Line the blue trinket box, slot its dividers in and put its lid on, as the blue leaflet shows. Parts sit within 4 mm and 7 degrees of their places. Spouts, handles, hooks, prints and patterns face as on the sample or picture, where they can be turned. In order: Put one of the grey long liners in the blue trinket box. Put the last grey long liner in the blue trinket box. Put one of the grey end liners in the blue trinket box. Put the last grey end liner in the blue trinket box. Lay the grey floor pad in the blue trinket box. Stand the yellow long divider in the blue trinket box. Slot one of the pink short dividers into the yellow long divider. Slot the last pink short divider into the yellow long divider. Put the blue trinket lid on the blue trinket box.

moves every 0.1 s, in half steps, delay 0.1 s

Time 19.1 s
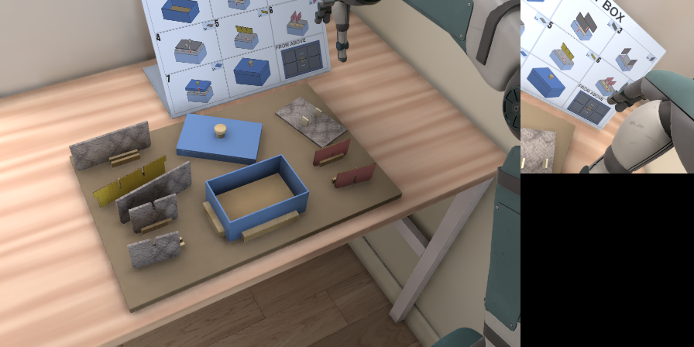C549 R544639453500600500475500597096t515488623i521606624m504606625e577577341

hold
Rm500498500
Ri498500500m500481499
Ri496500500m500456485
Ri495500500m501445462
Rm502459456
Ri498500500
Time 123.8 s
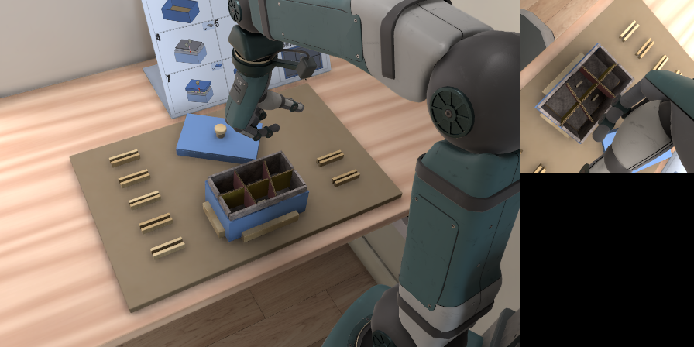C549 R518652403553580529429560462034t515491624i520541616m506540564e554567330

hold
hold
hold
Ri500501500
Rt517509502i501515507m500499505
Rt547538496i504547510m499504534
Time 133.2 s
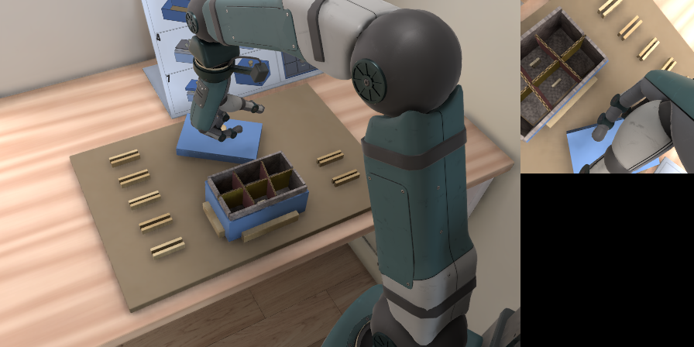C549 R498669419552580531432560458035t515491624i521541616m505540564e536578354

R455542545
R469526529501496502500
R484512514
hold
hold
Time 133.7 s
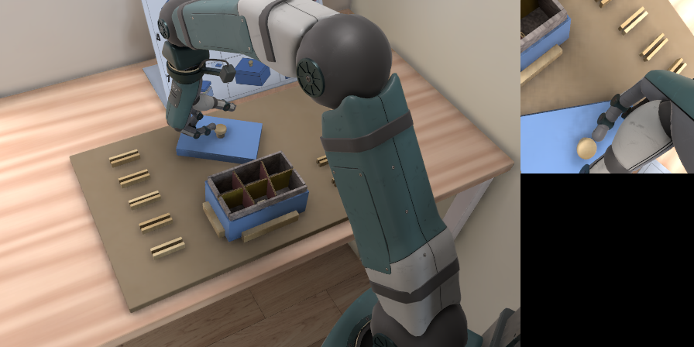C549 R489677428550580533433560456035t515491624i521541616m505540564e529584361

hold
R500488500500500500500
R500474500
R502454499
R504438498
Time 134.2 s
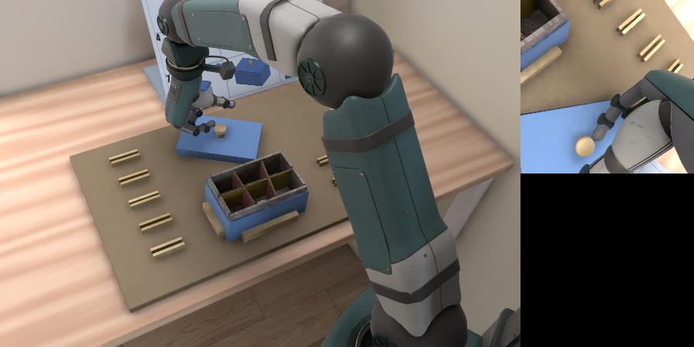C549 R489674428550580533433560456035t515491624i521541616m505540564e530583360

R513434490
R527440477500502500500
R545454460500506500500
R559468447500506500500
R568478438499506498500
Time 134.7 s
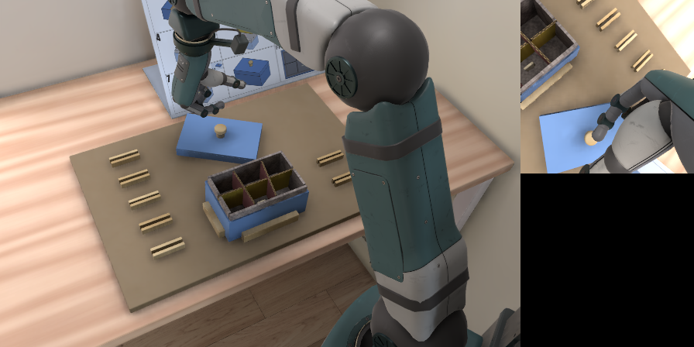C549 R496658421551580532432560458035t515491624i521541616m505540564e540574349

R572480436499508498500
R571482439499508498500
R565484444499506498500
R547488459499504498500
R530492473499504498500
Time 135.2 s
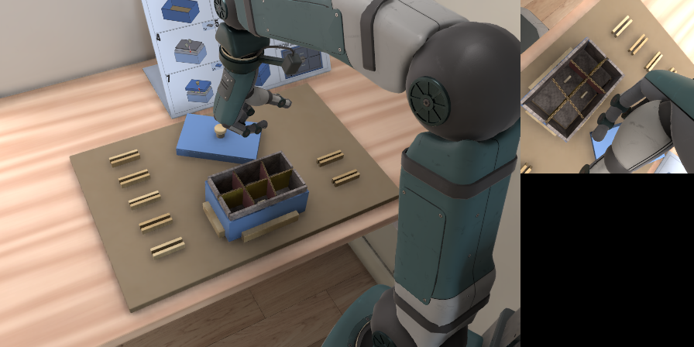C549 R515653405552580530430560462035t515491624i521541616m505540564e553567332

R514496487
hold
hold
R498502501500500500500
hold
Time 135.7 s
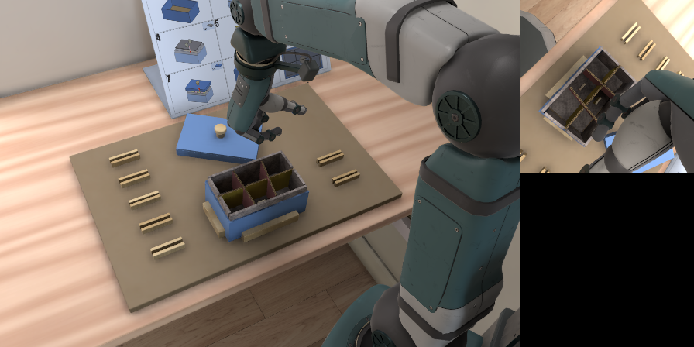C549 R517652402553580528430560462035t515491624i521541616m505540564e554567330

R500500500t501515502i499502505m501503510
Rt503540490i497510509
Rt505550467i497505506
Rt504536456i498500502
hold
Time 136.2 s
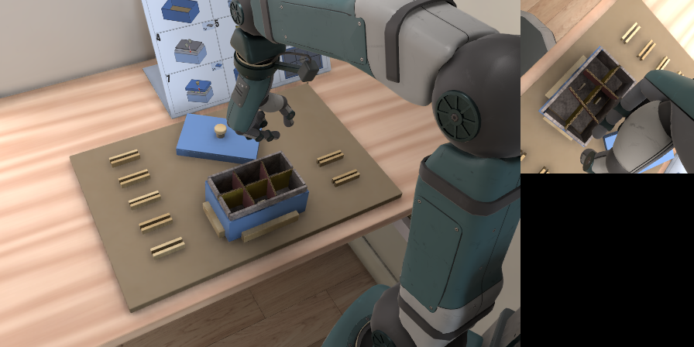C549 R517652402553580529430560462000t519538607i518549624m506543574e554567330

Rt501502485i500499500
Rt501501495i500501500
Rt500500497
Rt500500498
R500502500
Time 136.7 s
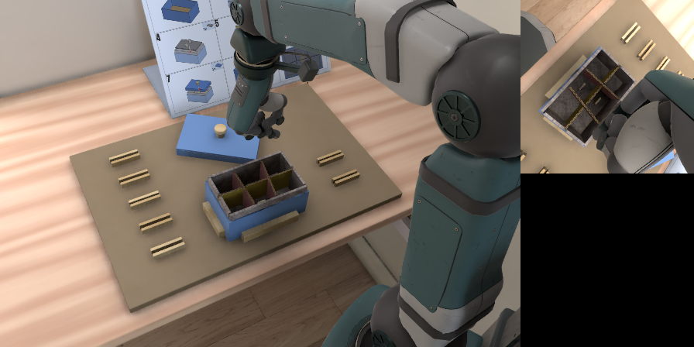C549 R517652402553580529430560462000t521544582i518546624m506543574e554567330

R500520500i499502501
R498538501i499502501
R499552503
R498560501i500501500
R498560501
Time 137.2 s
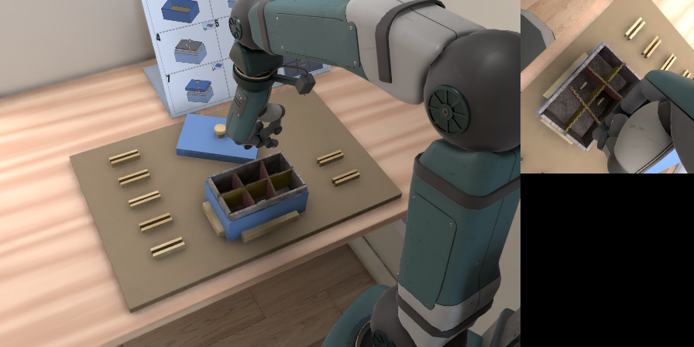C549 R517660403553580528430560462000t521544581i517547624m506543574e553567332

R496554502
R498540501i500502501
R499524498i500502501
R499512498
R496506500
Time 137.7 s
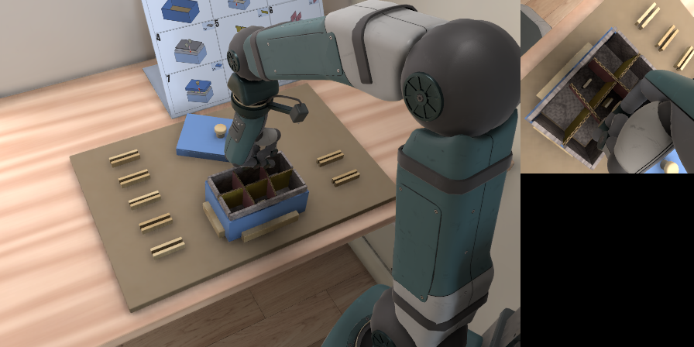C549 R517672403553580528430560462000t521544581i518547624m506543574e549569337

R494506501m500501501
R493502499i499501500
R491502500i499502501
R491502500i499503501m500502502
Ri499503501
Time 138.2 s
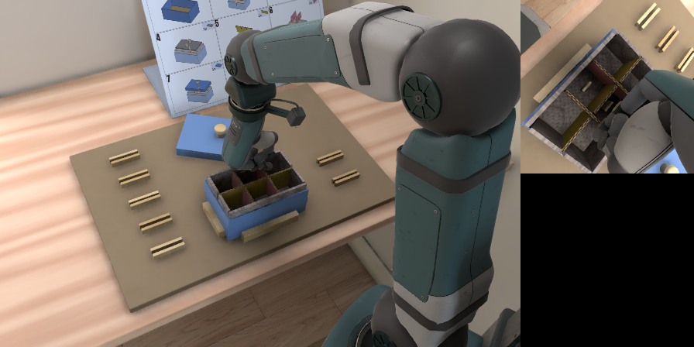C549 R515673402553580529430560462000t521544580i518545623m506543573e549569338

Ri499505502
Ri499506502
hold
Ri499506502m499502502
R498502501i499507502
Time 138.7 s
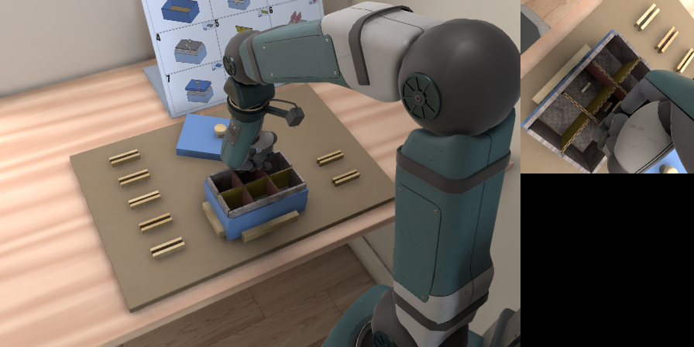C549 R515673402553580529430560462000t521544581i518545624m506543574e549569338

R500502500
R503500501i499507502m500502502
R504494500
R504480498i498506502
R500464500i499502501
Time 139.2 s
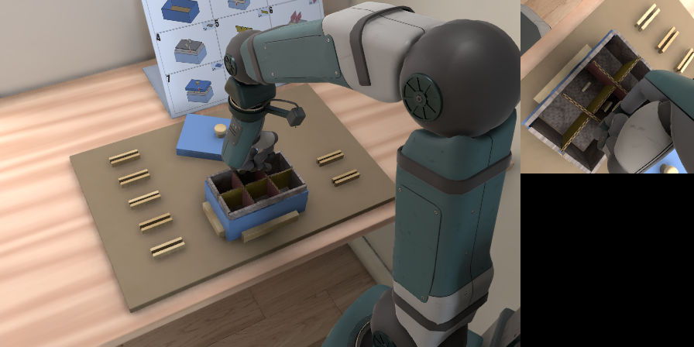C549 R516672402553580529430560462000t521544581i517550625m506545576e550569336

R498446501i500498499m501499499
R498434501i501496499m501498498
R498436501
R498448501m500499499
R501470502
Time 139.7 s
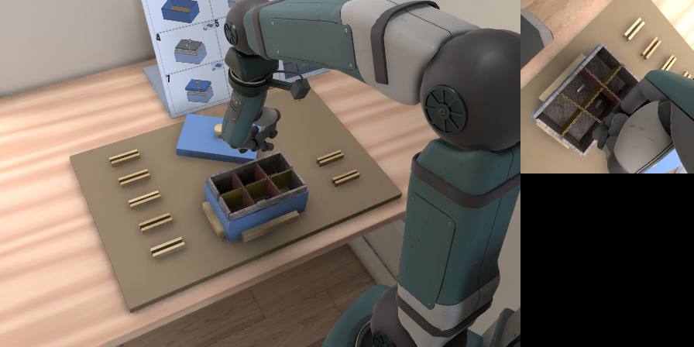C549 R515657402553580529429560462000t521544581i517548625m507544574e553567331

R501490502
hold
hold
Rt501514508i503510503m499497491
hold
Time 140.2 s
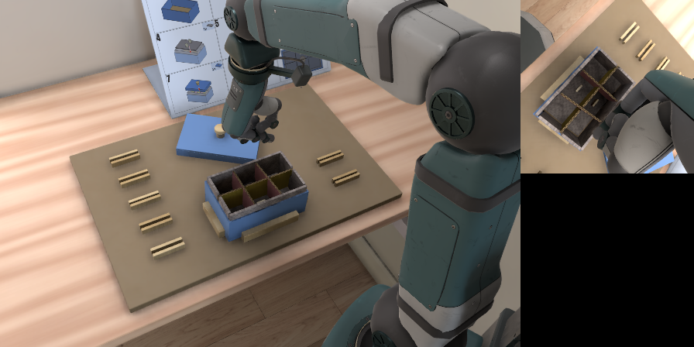C549 R515654402553580528430560462000t521544581i517549625m506543574e553567331

Rt500507511i504509502m499497492
Rt498487518m500499496
Rt499479519i501499500
Rt501485517i501501500
Rt501488513i501503501
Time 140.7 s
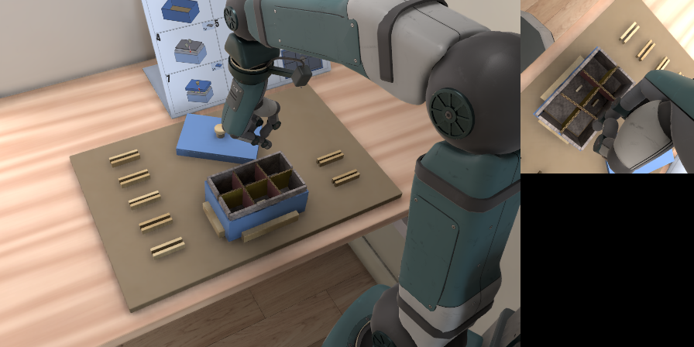C549 R515654402553580528430560462000t520539605i522558628m506540564e553567331

Rt499489511i500502500
Rt498487510
Rt498487509i499498499
Rt499489507i499494498
Rt498488505i500493497
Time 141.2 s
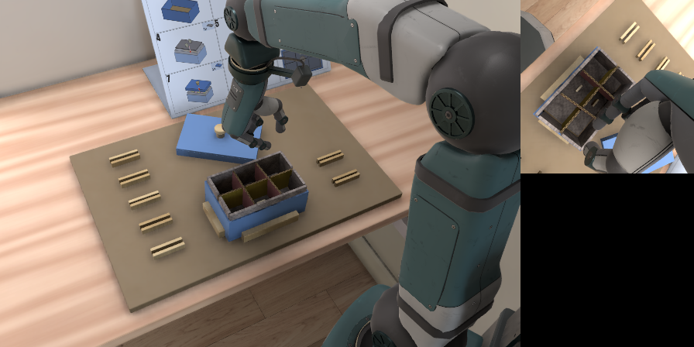C549 R515654402553580529430560462014t519521622i521559627m506540564e553567331

Rt498486503i500494497
Rt498485501i500494497
Rt498485500i499494496
Rt498485498i499494496
Ri499495496
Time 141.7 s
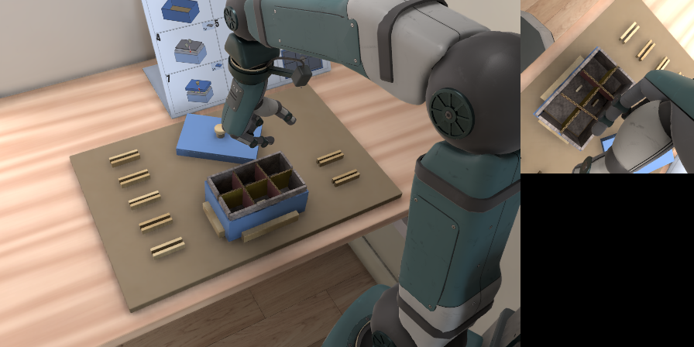C549 R515654402553580529430560462030t516499626i521548622m506540564e553567331

Ri500495496
Ri500496496
R498502501
R489508509
R477518522500498500500
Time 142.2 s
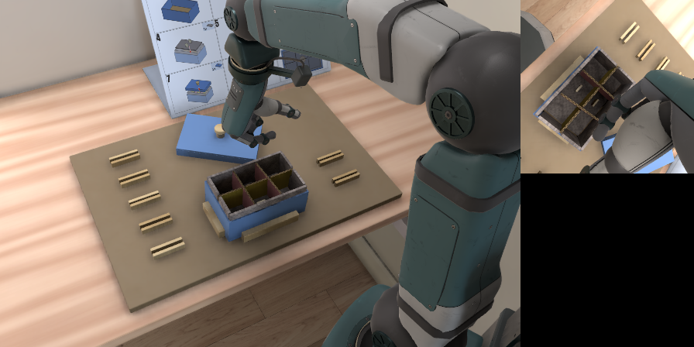C549 R515655402553580529430560462034t515492624i520542616m506540564e552567332

R461534540500496500500
R445548554500494500500
R434556563500492500500
R432558564500492500500
R434556563501494502500
